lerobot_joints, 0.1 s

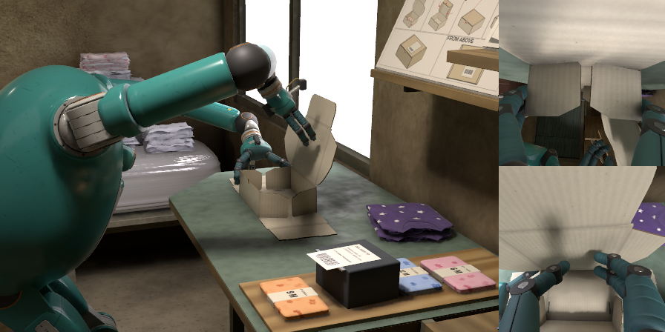R joints 131 53 -90 102 -107 73 -5, 618 -58 190, 59 1 -80, -4 -100 -4, 35, tips 0 -26 145, 12 26 147, -12 25 147. L joints 86 62 -70 82 -31 52 4, 558 65 50, -6 -89 -45, 100 -7 0, 126, tips 0 87 137, 12 -80 142, -12 -83 141. Torso joints 390. Base. Camera -38 -1553 571, 31 91 -27, 95 -32 0
{"right_j1.pos": 131.2, "right_j2.pos": 53.3, "right_j3.pos": -89.9, "right_j4.pos": 101.5, "right_j5.pos": -106.7, "right_j6.pos": 73.1, "right_j7.pos": -5.2, "right_grip.pos": 28, "right_thumb_x.pos": 0.0, "right_thumb_y.pos": -26.3, "right_thumb_z.pos": 145.4, "right_index_x.pos": 11.5, "right_index_y.pos": 25.6, "right_index_z.pos": 147.1, "right_middle_x.pos": -11.5, "right_middle_y.pos": 25.3, "right_middle_z.pos": 146.9, "left_j1.pos": 86.5, "left_j2.pos": 61.8, "left_j3.pos": -69.7, "left_j4.pos": 81.9, "left_j5.pos": -31.1, "left_j6.pos": 52.1, "left_j7.pos": 3.6, "left_grip.pos": 100, "left_thumb_x.pos": 0.0, "left_thumb_y.pos": 87.4, "left_thumb_z.pos": 137.1, "left_index_x.pos": 11.5, "left_index_y.pos": -79.9, "left_index_z.pos": 141.8, "left_middle_x.pos": -11.5, "left_middle_y.pos": -82.9, "left_middle_z.pos": 140.7, "t1.pos": 390.2, "forward.pos": 0.0, "left.pos": 0.0, "turn_left.pos": 0.0}

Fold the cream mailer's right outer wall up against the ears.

{"right_j1.pos": 127.5, "right_j2.pos": 65.1, "right_j3.pos": -87.4, "right_j4.pos": 108.5, "right_j5.pos": -100.5, "right_j6.pos": 69.2, "right_j7.pos": -12.3, "right_grip.pos": 27, "right_thumb_x.pos": 0.0, "right_thumb_y.pos": -26.4, "right_thumb_z.pos": 145.3, "right_index_x.pos": 11.5, "right_index_y.pos": 24.7, "right_index_z.pos": 147.1, "right_middle_x.pos": -11.5, "right_middle_y.pos": 25.7, "right_middle_z.pos": 147.0, "left_j1.pos": 86.4, "left_j2.pos": 61.8, "left_j3.pos": -69.7, "left_j4.pos": 82.0, "left_j5.pos": -31.2, "left_j6.pos": 52.1, "left_j7.pos": 3.5, "left_grip.pos": 100, "left_thumb_x.pos": 0.0, "left_thumb_y.pos": 79.5, "left_thumb_z.pos": 141.3, "left_index_x.pos": 11.5, "left_index_y.pos": -68.3, "left_index_z.pos": 145.8, "left_middle_x.pos": -11.5, "left_middle_y.pos": -81.4, "left_middle_z.pos": 141.5, "t1.pos": 389.8, "forward.pos": -0.1, "left.pos": -0.1, "turn_left.pos": 0.0}
